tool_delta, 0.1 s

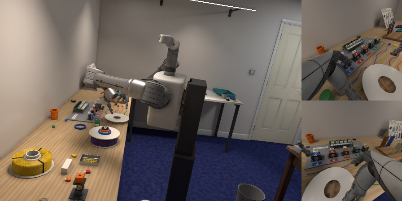R -171 604 1845, -24 90 -37, -79 4 62, 104, tips 9 -10 133, 26 111 135, 7 113 135, -11 43 72. L -270 604 1673, 21 90 40, 93 -5 -37, 104, tips 9 10 133, 26 -112 135, 7 -113 135, -11 -44 71. Base. Camera 1513, 4 27 96, 99 -14 0

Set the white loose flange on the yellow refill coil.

R496499495500500500499t500500501i500501500r500500500 L504501505499500501500t500500500i500500500m500500500r500500499 B500500500
